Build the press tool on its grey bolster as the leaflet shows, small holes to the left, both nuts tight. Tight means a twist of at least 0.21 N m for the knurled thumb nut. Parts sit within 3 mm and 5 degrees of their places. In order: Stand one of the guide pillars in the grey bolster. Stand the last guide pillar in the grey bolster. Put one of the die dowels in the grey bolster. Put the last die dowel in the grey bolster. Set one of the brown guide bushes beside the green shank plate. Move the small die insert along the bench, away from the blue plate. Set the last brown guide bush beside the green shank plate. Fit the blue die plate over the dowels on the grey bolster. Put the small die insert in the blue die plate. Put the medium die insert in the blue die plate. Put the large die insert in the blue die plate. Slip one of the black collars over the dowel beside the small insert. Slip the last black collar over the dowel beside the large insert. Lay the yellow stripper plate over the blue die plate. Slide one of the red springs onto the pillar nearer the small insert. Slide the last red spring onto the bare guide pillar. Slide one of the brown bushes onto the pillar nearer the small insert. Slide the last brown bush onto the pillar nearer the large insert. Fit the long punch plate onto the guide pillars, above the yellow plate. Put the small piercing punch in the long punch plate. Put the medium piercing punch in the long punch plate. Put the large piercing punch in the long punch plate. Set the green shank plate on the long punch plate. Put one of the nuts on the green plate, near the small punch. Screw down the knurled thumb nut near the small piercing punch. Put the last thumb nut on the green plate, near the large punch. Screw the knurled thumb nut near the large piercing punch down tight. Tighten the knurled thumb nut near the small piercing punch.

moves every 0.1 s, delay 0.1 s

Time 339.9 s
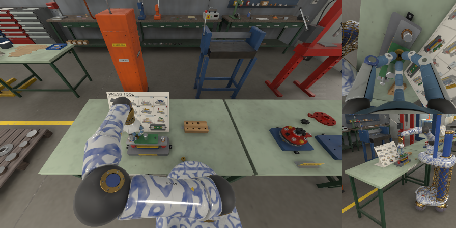C550 R446645331500600500499500600014t500485647i513507647m487508647e465563254 E500550

R500500500500442500500
R500500501500442500500
R500500501500443500500e513486510
R500500500500442499500
R500500499500442499500e513487510
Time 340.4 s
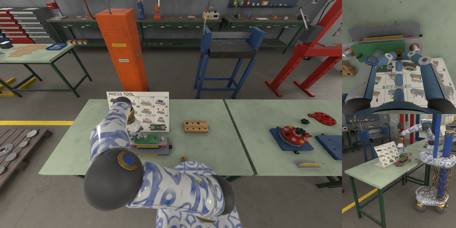C550 R446645331500600500412500548014t500485647i513507647m487508647e472554259 E500550

R501499500500443500500
R501500500500443500500e513488511
R500500500500442500500
R500500500500446500500
R500503501500466500500e505496507
